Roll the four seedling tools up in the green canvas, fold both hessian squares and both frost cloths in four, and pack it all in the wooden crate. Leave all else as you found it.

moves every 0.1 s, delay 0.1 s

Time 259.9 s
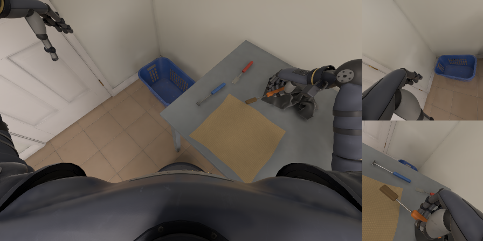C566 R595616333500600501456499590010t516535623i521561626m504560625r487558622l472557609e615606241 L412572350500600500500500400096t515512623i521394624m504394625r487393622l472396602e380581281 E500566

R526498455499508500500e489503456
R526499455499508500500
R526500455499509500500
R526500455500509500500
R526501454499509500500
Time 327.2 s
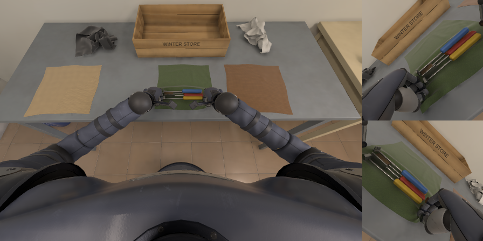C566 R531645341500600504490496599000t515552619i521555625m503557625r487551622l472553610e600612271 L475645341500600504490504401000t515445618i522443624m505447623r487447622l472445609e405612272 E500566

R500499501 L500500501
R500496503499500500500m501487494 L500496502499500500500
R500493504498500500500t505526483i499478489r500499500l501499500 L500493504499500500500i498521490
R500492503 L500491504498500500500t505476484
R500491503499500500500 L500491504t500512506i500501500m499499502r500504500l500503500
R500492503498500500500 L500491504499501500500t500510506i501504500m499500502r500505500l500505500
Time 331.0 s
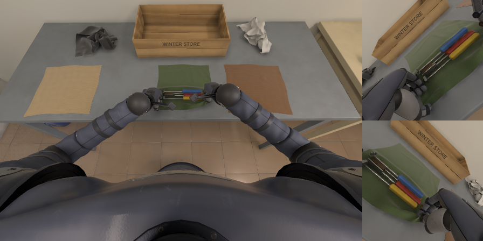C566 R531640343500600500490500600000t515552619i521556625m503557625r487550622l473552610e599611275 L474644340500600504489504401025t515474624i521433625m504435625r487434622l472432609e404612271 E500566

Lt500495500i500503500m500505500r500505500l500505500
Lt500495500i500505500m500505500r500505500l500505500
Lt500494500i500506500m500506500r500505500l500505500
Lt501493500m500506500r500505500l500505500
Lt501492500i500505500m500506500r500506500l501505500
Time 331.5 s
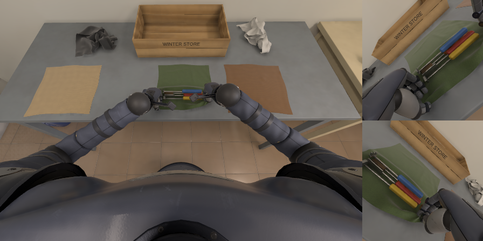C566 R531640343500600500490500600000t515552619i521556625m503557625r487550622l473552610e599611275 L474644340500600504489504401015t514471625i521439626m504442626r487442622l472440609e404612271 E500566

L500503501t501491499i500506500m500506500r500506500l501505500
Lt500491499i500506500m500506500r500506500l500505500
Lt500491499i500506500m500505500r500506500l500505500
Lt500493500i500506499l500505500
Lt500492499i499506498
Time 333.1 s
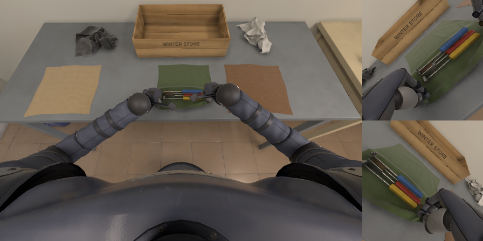C566 R531640343500600500490500600000t515552619i521556625m503557625r487550622l473552610e599611275 L475645340500600504489504401000t514447622i522452625m504455624r487453622l472451609e404612271 E500566

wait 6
R500498501499500500500 L500497503499500500500
R500496502 L500492505497500500500
R500496503498500500500 L500490507497500500500
R500496503 L501490507497500500500
R501496503498500500500 L500489507497500500500
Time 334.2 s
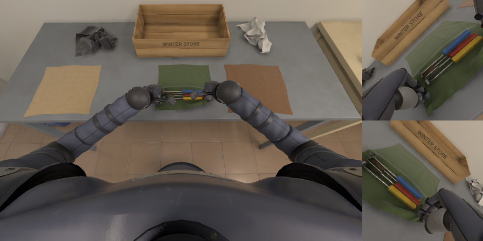C566 R531638344500600498490502599000t515552619i521556625m503557625r487550622l473552610e599610276 L475641342500600500489500401000t514447622i522452625m504455625r487453622l472451609e405611275 E500566

R501496503498500500500 L500489506497500500500t501510502i500498501m500495501r500496500l500497500
R500496503498500500500 L500490506497500500500t500510502i500497501l500496500
R500496502 L501491506497500500500i500498500
R500497501 L501494504t500501499i500503499m500498501l500498500
Lt499506500i501500500m499497501
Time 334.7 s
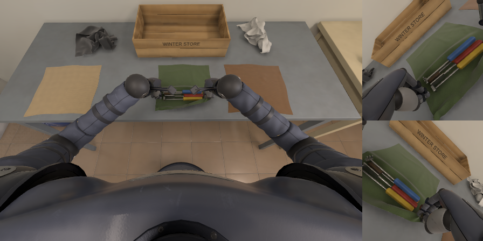C566 R531636345500600495490505599000t515552619i521556625m503557625r487550622l473552610e598610279 L475636345500600495489495401000t514450621i523450626m504453624r487450622l472448609e407610280 E500566

Lt498508501i501498501m499496502
Lt498506501i501498501m499496502
Lt498504500m499496502
Lt497504500
Lt497505500i502498500m498496502
L500501500501499500500t497506501i502496501m499495502r500499500l500499500
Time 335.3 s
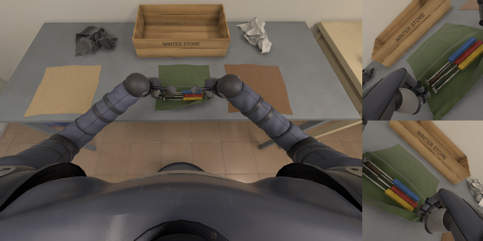C566 R531636345500600495490505599000t515552619i521556625m503557625r487550622l473552610e598610279 L475636345500600495489495401000t514451619i524451625m503454624r487450622l472447609e407610280 E500566

L500502499t497509502i502491503m499493503r500497500l500498500
L500503498501499500500t497517502i503485503m499486503r501492500l500491500
L499503498502499500500t496514502i502488503m499491503r500496500l500496500
L500503498502499500500t499513501i500488502m500489500r500491500l500492500
L500503498t501503501i500494500m501498499r500497500l500497500
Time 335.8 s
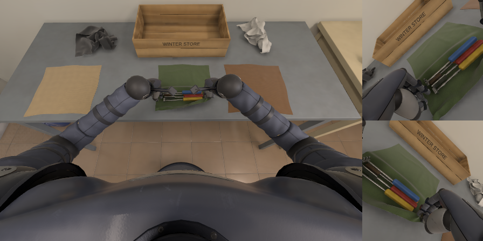C566 R531636345500600495490505599000t515552619i521556625m503557625r487550622l473552610e598610279 L475638345500600497490497400010t510466621i526441628m502442627r487443622l472441609e407611278 E500566

L500503498502499500500t502508501i498491499m501492499r500490500l500492500
L500503498t502500501i499495499m501499499r500498500l500498500
L500503498501499500500t502507501i499490499m501492499r500492500l500492500
L500503498502499500500t502501501i498499499m501499500r500499500l500498500
L501503498502499500500t501509501i498493499m500491500r500491500l500490500
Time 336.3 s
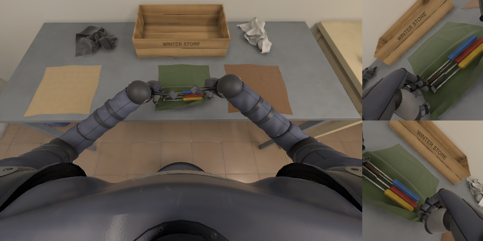C566 R531636345500600495490505599000t515552619i521556625m503557625r487550622l473552610e598610279 L475639344500600500492500400027t513474623i524430627m503433625r487433622l472432609e407612276 E500566

L500503498501499500500t501501501i498500499m500498500r500498500l500498500
L500503498501499500500t501508501i499492499m500491500r500491500l500491500
L500503498502499500500
hold
hold
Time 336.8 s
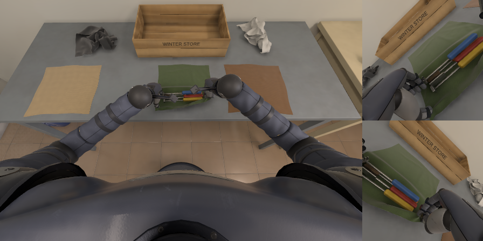C566 R531636345500600495490505599000t515552619i521556625m503557625r487550622l473552610e598610279 L475641343500600503494503400043t515482624i521424626m503424626r487424622l472422610e407613274 E500566

hold
hold
L500503500
L500506500
L500507500
L500506500
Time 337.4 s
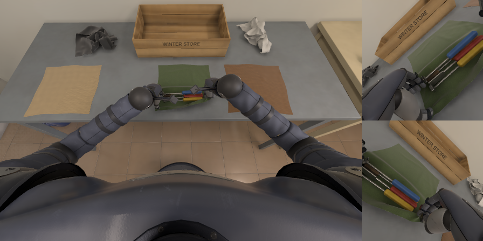C566 R531636345500600495490505599000t515552619i521556625m503557625r487550622l473552610e598610279 L475643343500600503494503400046t515484624i521422626m503423626r487423622l472421610e407613273 E500566

L500506500
L500506500
hold
hold
Lt501500500
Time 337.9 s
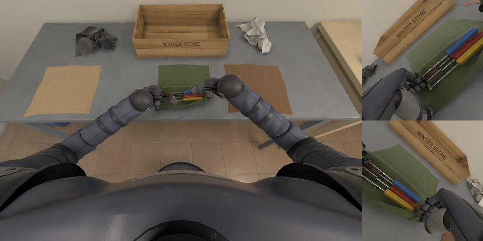C566 R531636345500600495490505599000t515552619i521556625m503557625r487550622l473552610e598610279 L475644343500600503494503400046t514484624i521422626m503423626r487423622l472421610e407613273 E500566

hold
Lt501496500i500506499m501505499r500505500l501503500
Lt501495500m501506499r500506500l501504500
Li500506500m500506500r500506499
Li500504500m500504500r500506499l500503500
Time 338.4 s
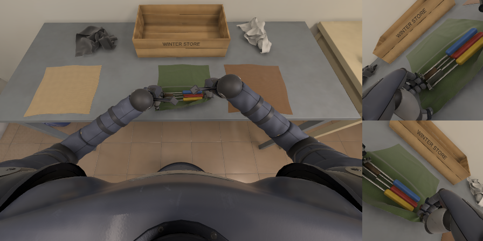C566 R531636345500600495490505599000t515552619i521556625m503557625r487550622l473552610e598610279 L475644343500600503494503400041t514483624i521427625m504427625r487427622l473423610e407613273 E500566

Lt500496500i500504500m500505500r500506500l500503500
Li500505500m500505500l500504500
Lt500495500i500504500m500505500r500505500l500504500
Li500505500m500505500r500505500l500504500
Lt501495500i500505500m500505500r500505500l500505500
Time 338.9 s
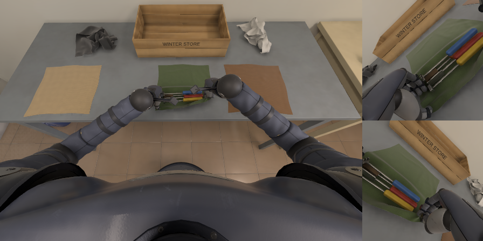C566 R531636345500600495490505599000t515552619i521556625m503557625r487550622l473552610e598610279 L475644343500600503494503400031t514480624i521434625m504434625r487435622l473429610e407613273 E500566

Lt501495500i500505500m500505500r500505500l500505500
Lt501494500i500505500m500505500r500505500l500506500
Lt501494500i500505500m500505500r500505500l500506500
Lt500494500i500505500m500505500r500505500l500506500
Lt500494500i500505500m500505500r500506500l500506500
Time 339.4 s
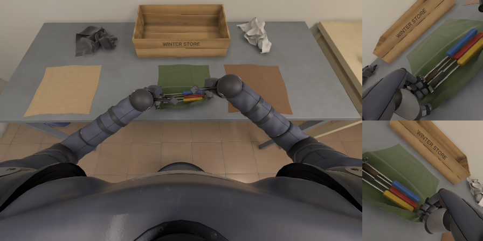C566 R531636345500600495490505599000t515552619i521556625m503557625r487550622l473552610e598610279 L475644343500600503494503400016t515474624i521443625m504443625r487444622l472438610e407613273 E500566

Lt500493500i500505500m500505500r500506500l500506500
Lt500493500i500506500m500505500r500506500l500506500
Lt500493500i500506499m500505500l500506499
Lt501493500i500506499m500505500l500506499
Lt501492500
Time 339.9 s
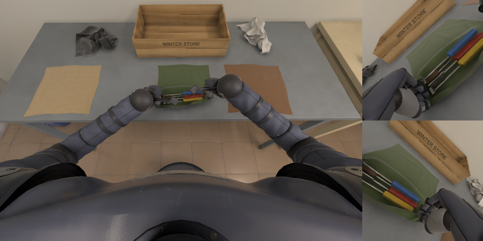C566 R531636345500600495490505599000t515552619i521556625m503557625r487550622l473552610e598610279 L475644343500600503494503400001t514467625i522450625m504451626r487452622l472448609e407613273 E500566

Lt501491499
Lt500491499
Lt502480493i499507497m500506497
Lt505465483i497515492m501510494
Lt507454472i496521488m502514491
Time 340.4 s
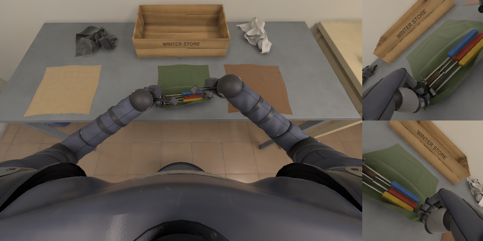C566 R531636345500600495490505599000t515552619i521556625m503557625r487550622l473552610e598610279 L475644343500600503494503400000t514462626i521455624m504452626r487453622l472451609e407613273 E500566

Lt507457473i496520488
hold
Lt508464477
hold
hold
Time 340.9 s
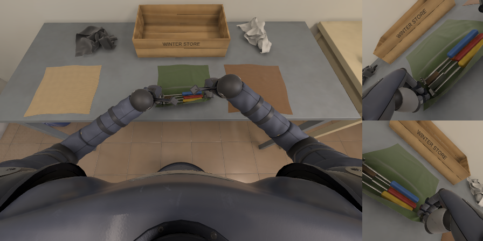C566 R531636345500600495490505599000t515552619i521556625m503557625r487550622l473552610e598610279 L475644343500600503494503400000t513454623i522454624m503451626r487453622l472451609e407613273 E500566

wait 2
L499496497501500500500t507467480i496519490m502512493l500499501e497498501
L499489494502500500500t504481491i498510495m502506496r500498500l500497501e495497501
L500485494502500500500t502503500i500494501m501495499r500492500l501494500
L500487495502500500500t502506502i500494501m500497499r500494500l500495500
L500492496t505512502i501493500m499491500r500492500l500490500
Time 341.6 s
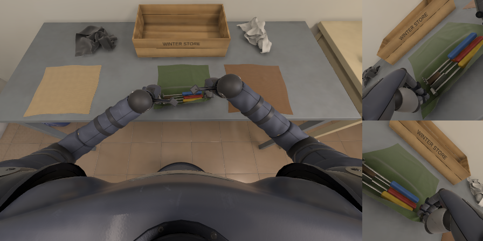C566 R531636345500600495490505599000t515552619i521556625m503557625r487550622l473552610e598610279 L475640341500600506494506400000t511454622i520453624m504449626r487450622l472448609e406612273 E500566

L500496497501500500500t504508502i500493501m500496500r500496500l500495500
L500497498502500500500t502508501i500491501m500493500r500493500l500493500
L500498498t500503500i500494501m500497500r500496500l500497500
L500498498501500500500t500506500i500492500m500494500r500494500l500494500
L500499498t500502500i500497500m500498500r500498500l500498500
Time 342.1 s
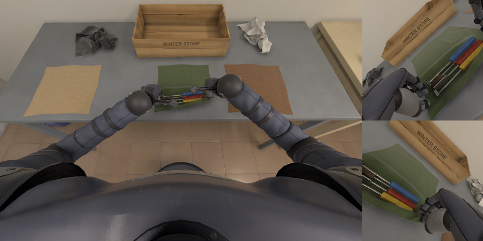C566 R531636345500600495490505599000t515552619i521556625m503557625r487550622l473552610e598610279 L475637340500600509494509401011t515466625i521441626m504440626r487440622l472437609e405612272 E500566

L500499498501500500500t500507500i500493500m500493500r500493500l500493500
Lt500503500i500497500m500498500r500497500l500497500
L500500499t500509500i500491500m500492500r500491500l500492500
hold
Li500495500
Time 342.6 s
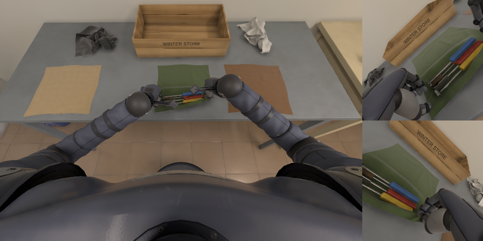C566 R531636345500600495490505599000t515552619i521556625m503557625r487550622l473552610e598610279 L475637339500599510494510401026t515473625i521432626m504433626r487432622l472430610e404612272 E500566

hold
hold
hold
L498505500500497500500t500499500i500501500m500501500r500501500l500501500
L496511501500495499500i500502500r500502500
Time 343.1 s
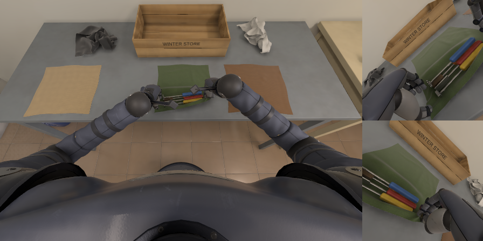C566 R531636345500600495490505599000t515552619i521556625m503557625r487550622l473552610e598610279 L474638339500600510496510401035t515478625i521428626m504428626r487427622l472426610e405613271 E500566

L497512501
L498510500500498500500
L499509499
L500508500
L500506500
